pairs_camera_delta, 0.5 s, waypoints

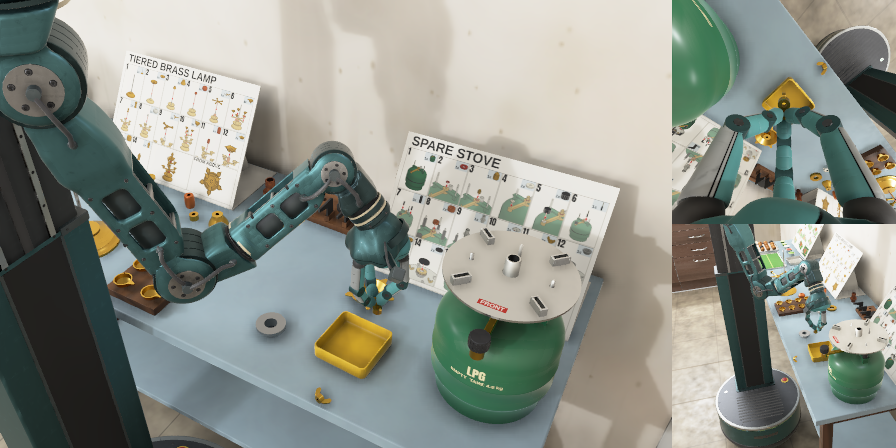R 63 116 1055, -1 81 59, -96 -16 21, 0, tips 0 -9 153, 8 5 153, -5 3 151. Base. Camera 928, 0 -80 -61

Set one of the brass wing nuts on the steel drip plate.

position x=+88 y=-90 z=-35 rotation rx=-0.4 ry=+14.1 rz=+9.0 thumb thumb_x=+0 thumb_y=+7 thumb_z=-3 index index_x=-8 index_y=-7 index_z=-6 middle middle_x=+6 middle_y=-3 middle_z=-3 | base forward=+0 left=+0 turn_left=+0.0
